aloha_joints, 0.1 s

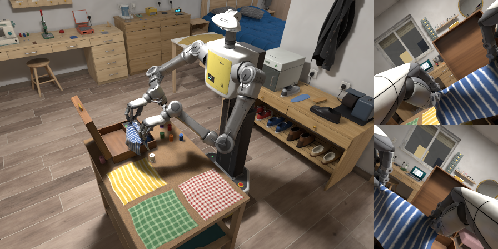R joints 38 45 -62 119 -9 -72 83, 652 -131 195, 46 7 -88, 89 1 46, 0, tips 18 46 133, 26 57 137, 7 57 135, -11 52 131. L joints 28 16 -45 111 -20 -77 59, 651 42 195, 45 -6 -89, -89 -1 -45, 0, tips 19 -52 131, 25 -63 138, 6 -59 133, -11 -54 131. Torso joints 778. Base. Camera 1045 1047 1054, -45 -67 -59, -84 54 2
[0.490, 0.275, -0.794, 1.933, -0.341, -1.352, 1.024, 0.00, 0.019, -0.052, 0.131, 0.025, -0.063, 0.138, 0.006, -0.059, 0.133, -0.011, -0.054, 0.131, 0.665, 0.778, -1.083, 2.070, -0.163, -1.260, 1.453, 0.00, 0.018, 0.046, 0.133, 0.026, 0.057, 0.137, 0.007, 0.057, 0.135, -0.011, 0.052, 0.131, 0.778, 0.000, 0.000, 0.000]

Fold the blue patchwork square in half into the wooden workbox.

[0.521, 0.231, -0.828, 1.822, -0.434, -1.273, 1.088, 0.00, 0.021, -0.075, 0.119, 0.020, -0.037, 0.126, 0.006, -0.054, 0.131, -0.011, -0.054, 0.131, 0.625, 0.824, -1.054, 2.010, -0.245, -1.130, 1.496, 0.00, 0.021, 0.075, 0.118, 0.020, 0.034, 0.126, 0.006, 0.048, 0.130, -0.011, 0.052, 0.131, 0.778, 0.000, 0.000, 0.000]
